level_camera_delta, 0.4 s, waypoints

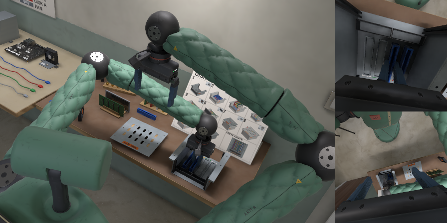R 31 552 785, 0 100 0, -83 0 56, 110. L 257 1011 964, -1 100 -1, -86 0 52, 14. Base. Camera 1034, 8 61 79, 99 -13 0

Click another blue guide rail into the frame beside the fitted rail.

R500499498500500500500 L501495499500500500486 B500500500
